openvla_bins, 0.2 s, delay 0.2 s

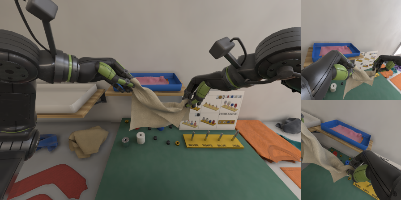R 128 14 356, -35 79 51, -13 -58 81, 0, tips 17 44 122, 21 59 126, 4 53 125, -13 49 122, -27 51 109. L -56 -46 310, 79 51 34, -10 65 -75, 0, tips 14 -49 122, 23 -53 126, 3 -47 125, -13 -47 122, -27 -49 109. Base. Head 0 32. Camera 612, 0 -85 -52

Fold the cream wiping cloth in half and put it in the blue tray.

123 139 133 130 122 138 0 128 128 128 128 128 128 128 128 128 128 128 128 128 128 128 131 126 128 128 116 146 0 128 128 128 128 128 128 128 128 128 128 128 128 128 128 128 128 128 128 128 128
